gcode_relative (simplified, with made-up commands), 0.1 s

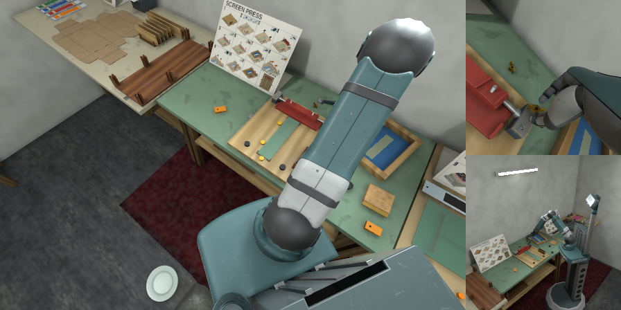R 415 -460 55, 0 0 -100, 59 -81 0, 14, tips 16 27 125, 15 67 126, 7 44 71. Base. Camera 3 149 766, 47 -18 -87, -35 -94 0

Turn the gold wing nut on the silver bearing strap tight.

G91 G1 X-1.3 Y-1.1 Z6.1 A0.0 B0.0 C0.0 S13.4
M100 (middle) 0.0 -0.1 1.0
